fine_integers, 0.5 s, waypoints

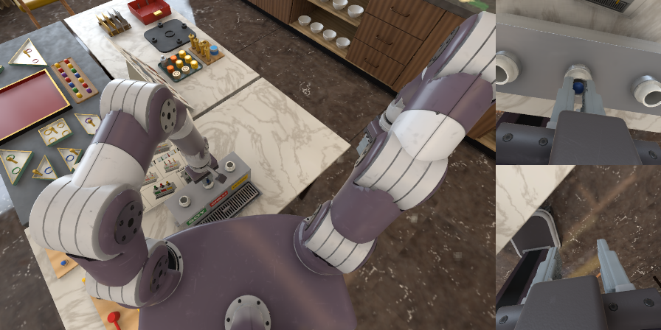R 331 -457 1069, -1 0 -100, 1 -100 0, 48. L 357 87 945, 0 1 -100, 54 -84 -1, 15. Base. Camera 6 -11 1695, 46 -7 -89, -15 -99 0
33106,-45709,106927,-31383,-151,98,4848,35674,8718,94482,-30061,-8752,-16,1491,0,0,0

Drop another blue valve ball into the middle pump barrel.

33089,-45702,106934,-31387,-151,93,4848,35602,8775,94350,-30123,-8766,49,2792,-2,2,-1
